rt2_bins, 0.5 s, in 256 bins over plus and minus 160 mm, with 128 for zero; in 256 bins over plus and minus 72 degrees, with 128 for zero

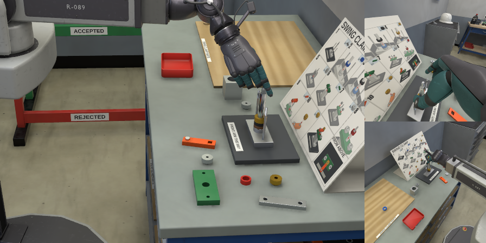R 714 -82 1025, 51 13 -85, 25 -97 0, 39, tips 15 8 122, 15 89 122, 6 36 87, -8 31 78, -18 32 70. Camera 589 -1377 1661, -5 86 -50, 100 7 3

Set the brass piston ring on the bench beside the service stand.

0 128 128 113 127 128 128 190 128 133 128 128 120 129 128 128 128 128 128 128 128 128 128
